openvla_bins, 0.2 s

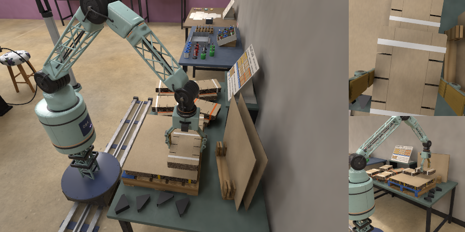R 58 163 1093, 1 77 64, 99 9 -14, 150. Base. Camera 1055, -3 -78 -63

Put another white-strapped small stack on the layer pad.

129 133 129 128 128 128 204 128 128 128
